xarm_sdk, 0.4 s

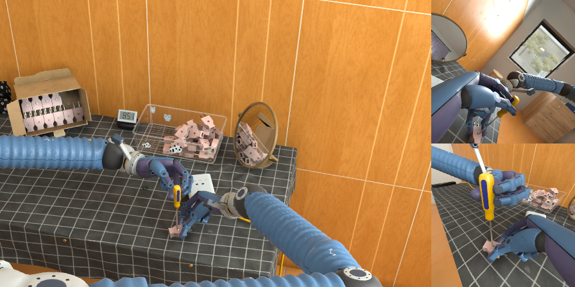R 676 -294 628, -31 56 -77, 88 47 -1, 15, tips 17 19 145, 15 61 142, 7 37 67, -9 32 59. L 676 -276 752, -81 -59 -2, -59 81 -3, 13, tips 16 -27 145, 24 -55 142, 7 -55 143, -9 -29 61. Camera -521 -616 1936, 76 15 -64, 22 -97 3
right.set_servo_cartesian([676.4, -293.9, 627.8, -179.5, -40.1, 117.9])
right.set_gripper_position(109)
right.move_thumb(17.1, 19.4, 144.5)
right.move_index(15.4, 61.4, 142.3)
right.move_middle(6.8, 37.4, 67.0)
right.move_ring(-8.9, 32.5, 59.0)
left.set_servo_cartesian([675.6, -275.8, 751.8, -125.3, -88.1, 161.4])
left.set_gripper_position(97)
left.move_thumb(15.7, -26.8, 144.7)
left.move_index(23.9, -55.3, 142.5)
left.move_middle(7.1, -54.9, 142.5)
left.move_ring(-8.8, -29.0, 61.4)

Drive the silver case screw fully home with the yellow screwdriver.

right.set_servo_cartesian([676.3, -293.7, 627.2, -179.5, -40.1, 118.0])
right.set_gripper_position(0)
right.move_thumb(15.2, 28.7, 144.8)
right.move_index(16.1, 51.8, 139.0)
right.move_middle(7.1, 36.9, 66.1)
right.move_ring(-8.9, 32.8, 58.9)
left.set_servo_cartesian([672.2, -274.7, 754.8, -112.0, -87.9, 172.3])
left.set_gripper_position(1)
left.move_thumb(18.3, -56.5, 141.4)
left.move_index(21.3, -40.1, 136.3)
left.move_middle(5.2, -41.0, 135.1)
left.move_ring(-8.8, -29.4, 61.1)
